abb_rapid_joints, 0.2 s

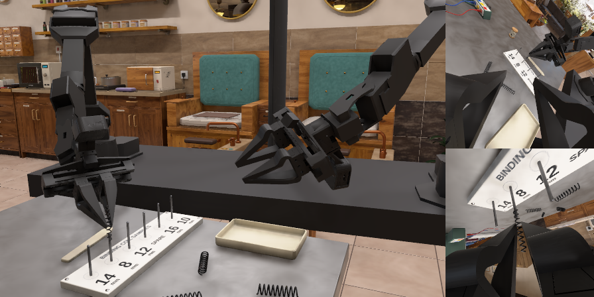R joints 31 22 113 110 20 -125, 482 -141 83, 47 66 -58, -81 58 1, 7. L joints 35 15 108 90 29 94, 440 80 170, 31 -82 -48, -80 -50 33, 39. Camera 993 227 333, -93 -31 -22, -31 95 -1
T_ROB_R: MoveAbsJ [30.8,22.1,113.2,109.6,20.3,-124.8], vmax, fine, tool0;
T_ROB_R: g_MoveTo 7.3;
T_ROB_L: MoveAbsJ [35.3,15.2,108.2,89.6,29.0,94.4], vmax, fine, tool0;
T_ROB_L: g_MoveTo 39.4;

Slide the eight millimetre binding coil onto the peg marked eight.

T_ROB_R: MoveAbsJ [30.8,22.7,113.2,111.1,20.4,-126.4], vmax, fine, tool0;
T_ROB_R: g_MoveTo 2.7;
